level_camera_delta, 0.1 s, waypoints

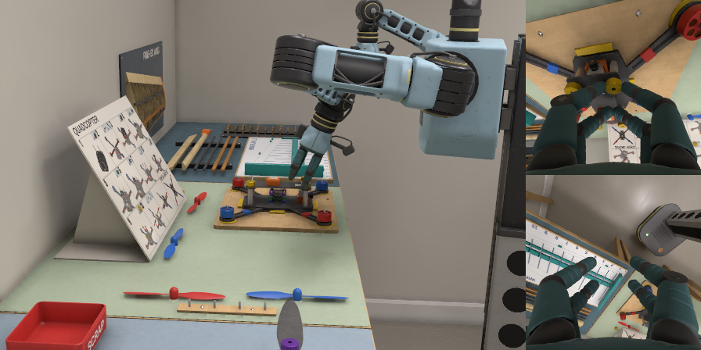R 299 255 1960, 0 100 0, 45 0 -89, 42, tips 19 -29 131, 19 29 131, -19 29 131, -19 -29 131. L 96 420 1563, -35 93 8, -23 0 -97, 17, tips 19 17 131, 19 -16 131, -19 -7 127, -19 6 127. Base. Camera 509, 1 26 97, 100 -2 0

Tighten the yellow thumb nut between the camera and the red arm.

R500500500t500499501i500500500m500500500r500500500 L499500498500479500506t500504500i500496500m500496500r500504500 B500500500
